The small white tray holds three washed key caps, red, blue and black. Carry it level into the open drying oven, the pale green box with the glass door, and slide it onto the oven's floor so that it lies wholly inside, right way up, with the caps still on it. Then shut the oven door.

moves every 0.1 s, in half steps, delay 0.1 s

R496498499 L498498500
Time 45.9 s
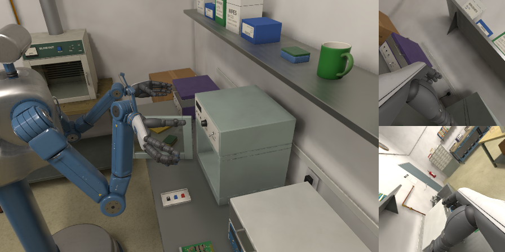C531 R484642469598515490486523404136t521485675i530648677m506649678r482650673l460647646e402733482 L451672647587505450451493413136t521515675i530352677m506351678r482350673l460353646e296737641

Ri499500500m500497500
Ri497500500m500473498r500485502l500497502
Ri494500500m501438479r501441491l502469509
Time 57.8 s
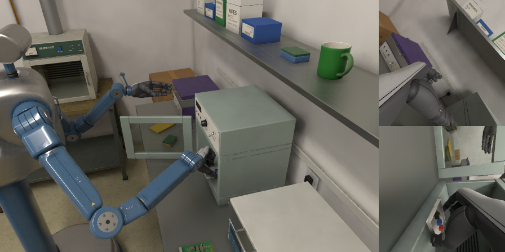C531 R525742541568572517476500597053t521516677i522618678m509564589r485561580l469559572e413705426 L451672647587506451451492413136t521515675i530352677m506351678r482350673l460353646e296737641

R541506510
R532502506
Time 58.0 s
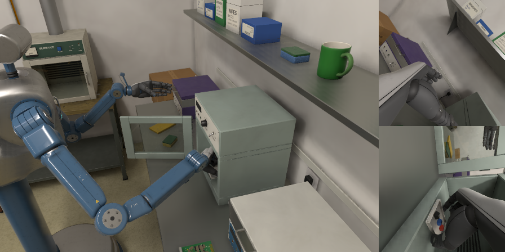C531 R531743542568571517476500597053t520516676i521618678m509564589r485561580l469559572e416706431 L451672647587506451451492413136t521515675i530352677m506351678r482350673l460353646e296737641

R524502504 L496498501
R516502504
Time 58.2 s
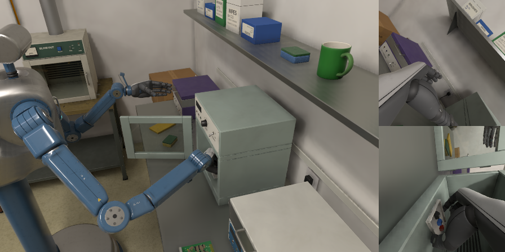C531 R534743543568571517476500597053t520516676i521618678m509564589r485561580l469559572e418706434 L451671647587505451451493413136t521515675i530352677m506351678r482350673l460353646e296737641

R510502502
hold
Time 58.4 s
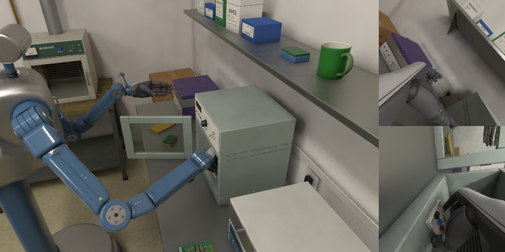C531 R536744543568571517476500597053t520516676i521618678m509564589r485561580l469559572e419706435 L451671647587506451451493413136t521515675i530352677m506351678r482350673l460353646e295737641

hold
R496502499
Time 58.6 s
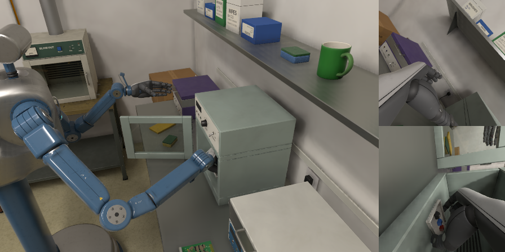C531 R536744543568571517476500597053t520516676i521618678m509564589r485561580l469559572e420706436 L451672647587505450451493413136t521515675i530352677m506351678r482350673l460353646e295737641

Rt500513500i501488500 Lt500499500i500501500m500501500r500501500
Rt500506500i500494500 L494502499505504497500t500496501i500504501m500504500r500504500l500503502
Rt501500500i501500500 L489506493512508495500t500493501i500507501m500508500r500508500l500505503
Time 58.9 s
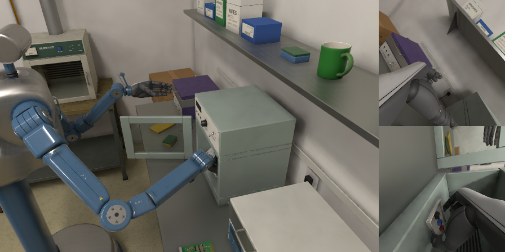C531 R536744543568571517476500597054t519516676i521618678m509564589r485561580l469559572e419706436 L451671647587505450451493413136t521514676i530353677m506351678r482351673l460353646e295737641

Rt501499500i501500500 L482512488521512491500t500491501i500509501m500510500r500510500l500507504
Ri501501500 L479512483528516488500t500490500i500510500m500510500r500510500l501508504
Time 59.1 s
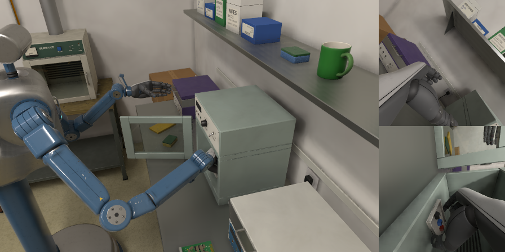C531 R536744543569571517476500597055t519515676i521618678m509564589r485561580l469559572e419706436 L450673646585506448448499415131t522510676i530358678m506357678r482356673l460357648e293736644

Rt500499500i500501500 L478516480530518487500t500490500i500510500m500510500r500510500l501509504
Rt500499500i500503500 L476516480530520485500t500490500i500509500m500510500r500510500l501509504
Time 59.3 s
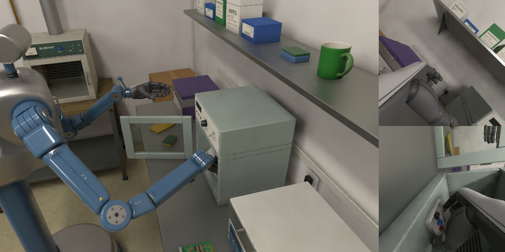C531 R536744543569571517476500597056t519514676i521619678m509564589r485561580l469559572e419706436 L448674644582509444443510418117t522503677i530365678m506364678r482363673l461362651e287734649

Rt501494500i501506500m500499503r500499502l500499502 L476516480532520485500t500490500i500510500m500511500r500511500l500509503
Rt502490500i501511500m500499508r501496505 L478514480532520487500t500489500i500510500m500511500r500511500l500508502
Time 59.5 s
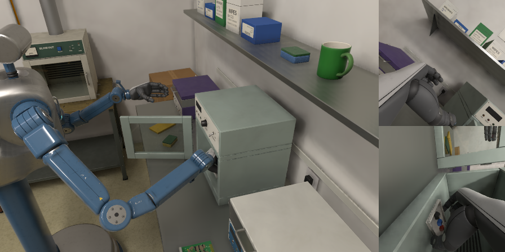C531 R536744543569571517476500597057t519513676i521620678m509564589r485561580l469559572e419706436 L446677641579511439438522424105t522497677i530371678m506370678r482370673l461368653e281730656

R488496497t502486500i501515500m500499508r500497509l501497507 L478514478530520487500t500489500i500510500m500511500r500511500l500508501
R479488495t503484499i501516499m500500509r500499506l501499504 L477516478530520487500t500489500i500510500m500511500r500510500l500509501
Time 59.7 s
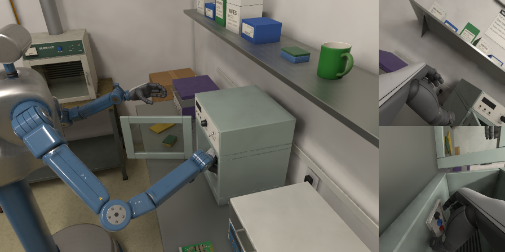C531 R536744543569571517476500597067t520507676i521627678m509563594r486558583l468558574e419706436 L444678639575515436435533432090t522490677i530378678m506378678r482377673l461374655e277724666

R457480490t503484499i501516499m500499507r500500504l501498507 L477516478530520487500t500490500i500511500m500511500r500510500l500510500
R436474485t501493500i500504500m500499507r500500503l501499506 L477514478532520487500t500490500i500511500m500511500r500511500l500510500
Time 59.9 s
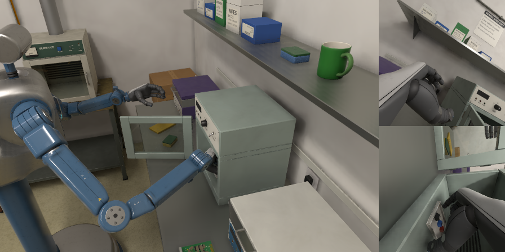C531 R534743542568571517476500597083t522496676i522639677m509563600r486558588l469557578e419706434 L441681636571518432433543440077t522483677i530384678m506385678r482384673l461380655e273716674

R413482477t500501501i500496501r500500503 L477512478532520487500t500491500i500505500m500505500r500505500l500504500
R398488471t499505501r500500503 L477512478532520487500t500498500i500505500m500505500r500505500l500504500
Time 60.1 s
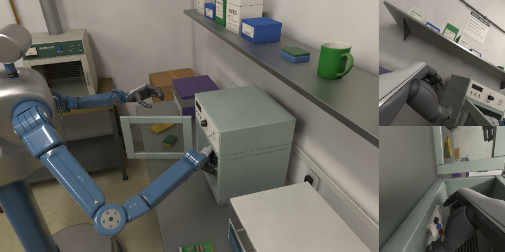C531 R526740541569571517476500597090t522491676i522642678m509562604r486557590l470556583e416705429 L439683633568522430431553450064t522477677i530392678m506392678r482391673l461387655e272707683

R392494462i500497500r500500503l500500501 L477514478532520487500t500498500l500504500
R398496447500502502500t499502500e442472416 L477516478532520487500t500498500m500501500
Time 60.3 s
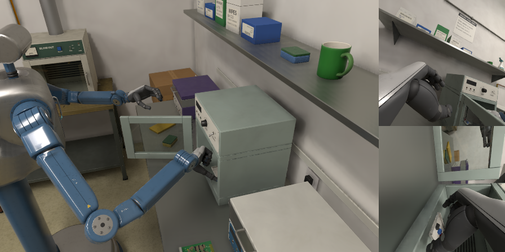C531 R516739537569571517476500597084t522494677i522638678m509562605r486557592l470556584e410704422 L437684631565527429431561461060t522475677i530393678m506394678r482392673l461389655e272696691

R412500431500504502500 L478514478530520487500t500501500m500501500l499500500
R429502419499508504500r500500501e448452418 L479512476529520489500t500498500l500501500
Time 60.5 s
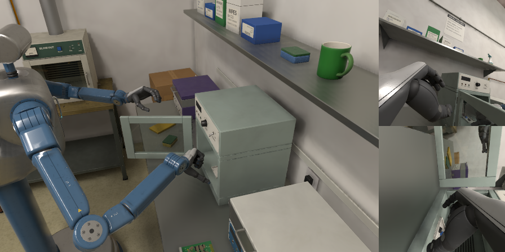C531 R506739532569571516477500597083t521496677i522637678m509562605r486557593l469556584e404702413 L435687629562532428433569473057t522473677i530395678m506395678r482394673l461391655e272688696

R447504413499510506500e458436420 L481512477529518491500
R466504412499510506500 L482512479527518490500l500501500
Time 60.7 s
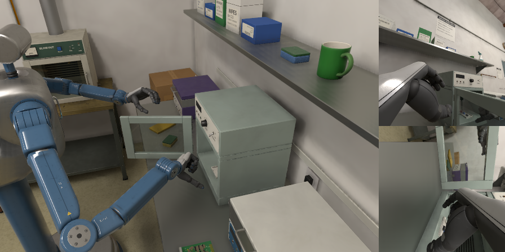C531 R499740523569571514480500598082t521496677i522637678m509562605r486557594l469556584e397697404 L432688627558536428434574484057t522474677i530395678m506395678r482394673l461391655e274681700

R477504408499508506500e452462449 L482512479527518490500m500499500
R485504400499508506500e432504467 L481514477529518489500
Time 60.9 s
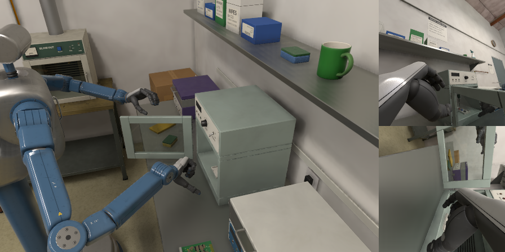C531 R496740514568572512483500599082t521496677i522637678m509562605r486557594l469556584e393689396 L431690625556541428437577495056t522472677i530395678m506395678r482394673l461392655e276676702

R492504389497510503500e427506470 L479512474532518487500
R499506383497510503500e438490469 L478514472532520487500
